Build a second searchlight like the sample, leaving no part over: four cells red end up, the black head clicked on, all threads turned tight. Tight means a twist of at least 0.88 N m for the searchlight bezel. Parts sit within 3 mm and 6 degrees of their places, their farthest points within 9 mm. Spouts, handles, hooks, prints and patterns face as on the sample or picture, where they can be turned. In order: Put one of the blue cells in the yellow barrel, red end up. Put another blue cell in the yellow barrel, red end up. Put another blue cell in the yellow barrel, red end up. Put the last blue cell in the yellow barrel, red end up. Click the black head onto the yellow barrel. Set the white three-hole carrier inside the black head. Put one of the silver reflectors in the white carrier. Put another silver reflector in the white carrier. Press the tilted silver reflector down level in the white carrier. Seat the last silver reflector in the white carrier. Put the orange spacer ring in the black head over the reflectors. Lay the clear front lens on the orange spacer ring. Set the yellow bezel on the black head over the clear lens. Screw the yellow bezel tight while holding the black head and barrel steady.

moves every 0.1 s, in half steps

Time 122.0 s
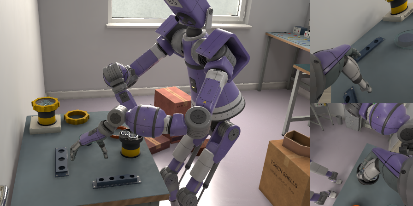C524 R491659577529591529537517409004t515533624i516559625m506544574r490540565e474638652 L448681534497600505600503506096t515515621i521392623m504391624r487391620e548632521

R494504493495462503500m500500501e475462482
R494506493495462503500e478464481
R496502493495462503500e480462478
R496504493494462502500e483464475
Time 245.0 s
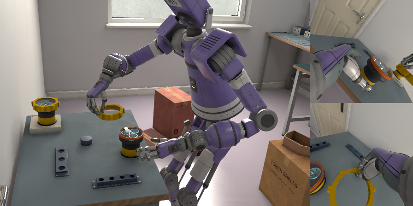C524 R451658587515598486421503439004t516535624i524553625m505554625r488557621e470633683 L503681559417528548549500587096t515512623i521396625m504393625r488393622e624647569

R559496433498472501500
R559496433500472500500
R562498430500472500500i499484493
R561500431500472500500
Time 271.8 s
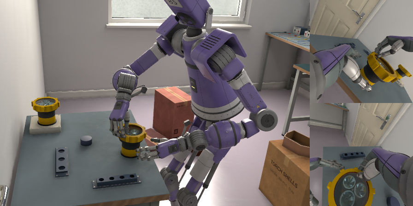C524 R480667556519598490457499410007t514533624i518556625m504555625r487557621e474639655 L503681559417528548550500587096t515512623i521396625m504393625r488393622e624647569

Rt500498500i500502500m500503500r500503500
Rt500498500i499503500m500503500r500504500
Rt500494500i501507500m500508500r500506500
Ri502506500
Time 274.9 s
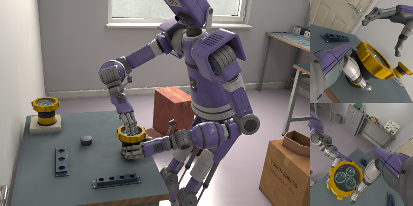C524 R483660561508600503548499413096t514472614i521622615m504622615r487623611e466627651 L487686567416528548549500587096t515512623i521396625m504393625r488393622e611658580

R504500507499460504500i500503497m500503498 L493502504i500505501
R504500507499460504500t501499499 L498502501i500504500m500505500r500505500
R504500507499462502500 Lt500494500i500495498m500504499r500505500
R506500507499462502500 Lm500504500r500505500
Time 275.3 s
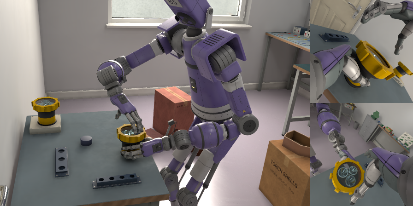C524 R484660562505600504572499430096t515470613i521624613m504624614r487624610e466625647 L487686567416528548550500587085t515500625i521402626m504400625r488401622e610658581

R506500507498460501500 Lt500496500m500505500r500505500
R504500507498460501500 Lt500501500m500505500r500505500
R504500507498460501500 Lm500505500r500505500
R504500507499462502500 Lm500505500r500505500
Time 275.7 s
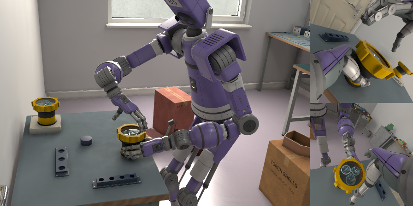C524 R485660564503600504589499454096t515470613i521624613m504624614r487624610e467623642 L487686568417528548549500587083t516501624i521400626m504406625r488407622e610658581

R504500507498460501500 Lm500505500r500505500
R504500507498460501500 Lm500505500r500505500
R504500507498460501500 Lt500494501i500499500m500501500r500499500
R504500507498462501500 Lt500482501i500505502m500504500r500498500
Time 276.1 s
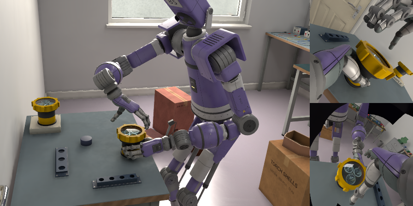C524 R485660565502600503598499482096t515470613i521624613m504624614r487624610e468621637 L487686567417528548550500587080t516500625i521400626m504408625r488408622e610658581

R504500507498460501500 L501500502t501471499i500512502m500507499
R504500507499460502500e500474477 Lt501471498i500513502m500509499r500502500
R504500507499460502500e496466478 Lt501472498m500512499r500507500
R502500508498464501500e497468480 Lm500513499r500508500
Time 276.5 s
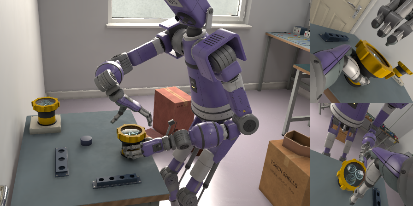C524 R486660567500600501600500508096t515470613i521624613m504624614r487624610e468616632 L487686568417528548550500587074t516496625i521406627m504407625r488407621e610658581

R503500505498468501500e499474482
R503500503498474501500 Lt500472497
R501500504500482500500 Lr500505500
R501500502500490500500
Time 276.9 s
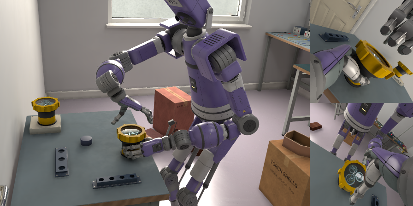C524 R487660568500600500596500527096t515470613i521624613m504624614r487624610e469613629 L487686568417528548550500587074t516496625i521406627m504408625r487408621e610658580

hold
hold
hold
R500506500500502500500
R500510500e497498503
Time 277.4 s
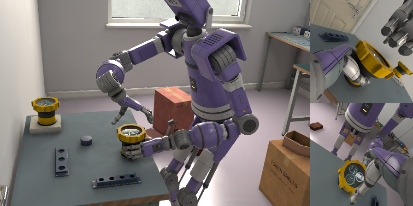C524 R487660568500600500596500528096t515470613i521624613m504624614r487624610e469613629 L487686568417528548550500587074t516496625i521406627m504408625r487408621e610658581

R500520500500504500500
R500526500500508500500
R500532500500508500500
R498534501500506500500
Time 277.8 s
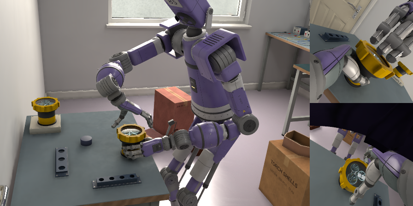C524 R487664568500600500597500525096t515470613i521624613m504624614r487624610e469615630 L487686568417528548550500587074t516496625i521406627m504408625r487408621e610658581

R498532499500506500500
R500524500t500503501i500495503m500497502r500497502
R500516500t500505503i500493505m500495504r500495504
R500508500t500504503
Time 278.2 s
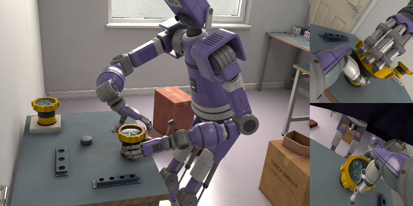C524 R486670568500600500598500522096t515472613i521620615m504621615r487622612e470617630 L487686568417528548550500587074t516496625i521406627m504408625r487408621e610658581

R500504500t500501501i500495503m500496503r500495504
Rt501500500i500494503m500495503r500495504
Rt500501500i500494503m500495503r500494504
Rt500503502i500496503m500495503r500494503
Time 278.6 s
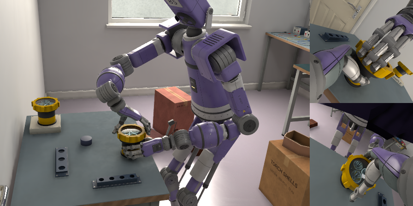C524 R487671568500600500598500522096t515475615i521613620m504616620r487615617e470618630 L487686568416528548550500587074t516496625i521406627m504408625r487408621e610658581

Rt500504503i500497502m500496503r500493503
Rt500504503i500497502m500496503r500494503
Rt500505503i500501500m500496503
Rt500505502m500495503r500501499
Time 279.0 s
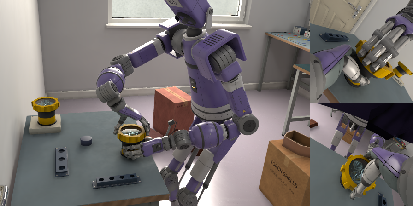C524 R487671568500600500598500522096t515479619i521611621m504611623r487610620e470618630 L487686568416528548550500587074t516496625i521406627m504408625r487408621e610658581

Rt500506503i500501499m500495502
Rt500501500m500494501
Rt500505502i500493503m500498500r500499500
Rt500515504i500488505m500494501r500499500
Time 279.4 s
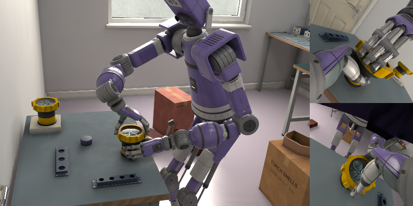C524 R487671568500600500598500522096t515482620i521611621m504609624r487611619e470618630 L487686568417528548550500587074t516496625i521406627m504408625r487408621e610658581

Rt501527505i500483505m500491501r500498501 Lt499466496i500511502m501514499r501506501
Rt501542504i499475505m500485501r500496501 Lt501455491i500518501m501517498r501507501
R499502498500506500500t501547502i499471505m500483501r501495502 Lt501454490i499519501
R500502500500526500500t501546502r501494502 Lt501452490i499521501m500518498r501509500
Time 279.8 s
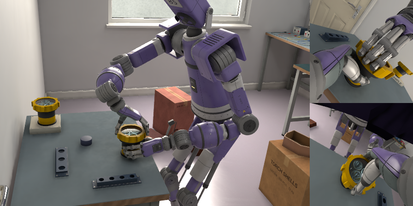C524 R486671568500600500598500518096t515486621i522609622m504608624r487611619e470618631 L487686568417528548550500587073t516496625i520408627m504408625r488408622e610658581

R500502500500552500500m500482501 Lm500519498
R500502500500580500500r500493502e474522577 Lt501452489i500518501
R500502500500600500500
R501504502500608500500
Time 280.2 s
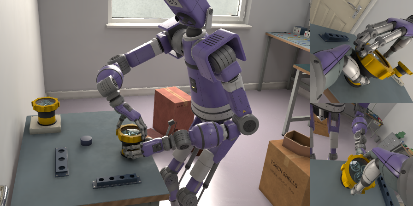C524 R486670568499600501591501459096t516486622i522610621m504609624r487611619e465622644 L487686568417528548550500587073t516496625i520408627m504408625r488409622e610658581

R500504500498610501500
R502504499498606499500
R502504499498606499500t499544501i498470506m501480502r501492502
R502504499498604499500
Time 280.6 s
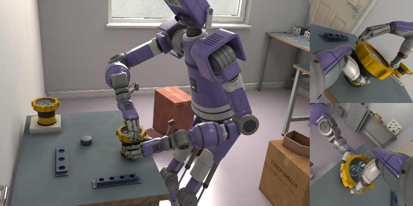C524 R486670568499600501538502407096t517486622i521611621m504610624r487612619e464626660 L487686568417528548550500587073t516496625i520408627m504408625r488409622e610658580

R502506499498606499500t498543501
R502506499498606499500
R499504498498610499500
R499504498498610501500t497543501i499469506m502479502r502492502
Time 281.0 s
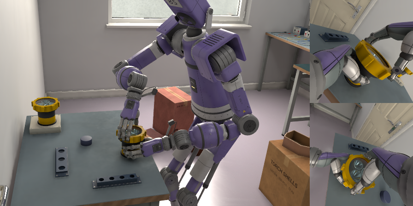C524 R487671568501600501463502407096t516486622i521611621m504610624r487612618e469635661 L487686568417528548550500587073t516495625i520408627m504408625r488408622e610658580

R499504498499608502500
R498504499499608502500e558544427
R498504499499610502500
R498504499499586504500
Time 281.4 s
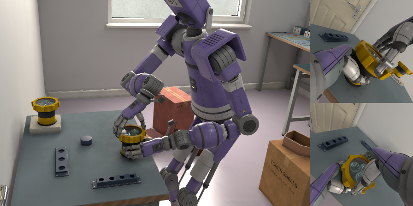C524 R487671568502600500413502451096t515486622i522611621m505610624r488612618e481645647 L487686568417528548550500587073t516495625i520408627m504408625r488408622e610658580

R500504500501556504500e515492455
R501502496499538502500e454434458
R498504499501534502500t499541501i497469506r501491503e426396455
R497504503501534502500e443404455
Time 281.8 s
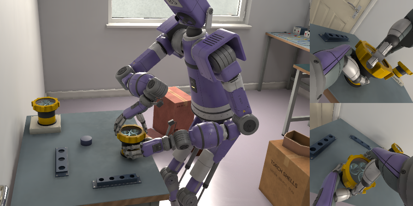C524 R487671567501600499401501485096t513487622i522611621m505610624r488613618e476634638 L487686568417528548550500587073t516495625i520408627m504408625r488408622e610658580

R497504503503534503500t502541502m501478502e468422457
R497504503502540501500e484428453
R497504503502566501500e497414433
R497504503501590504500e513414422
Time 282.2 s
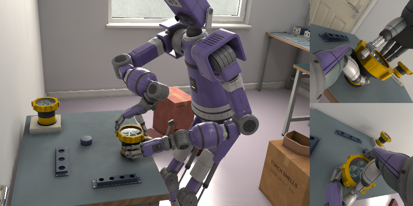C524 R487671568502600500401502516096t515486622i522611621m505610624r488612618e472617627 L487686568417528548550500587073t516495625i520408627m504408625r488408622e610658580

R498504501503588503500e523440436
R499504502502568501500t500529504i498479506m501485502r500493502e522468457
R499506502t500508502i499494502m500496501r500498501
R499508502502506501500t500500499i500501500m500501500r500501500
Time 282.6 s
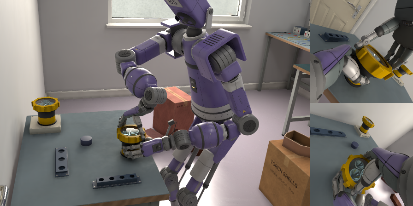C524 R487671568501600499419501559096t515485622i522611621m505609624r487612619e475609618 L487686568417528548550500587073t516495625i520408627m504408625r488408622e610658580

R499508502502494501500t500499499i500501499m500502499r500502499
R499506502502492501500t500499499i500502498m500502498r500503498
R501504502500492500500t499498499i500501498m500503498r500503498
R501502502500492500500t499495497i500506496m500507495r500507495e497506505
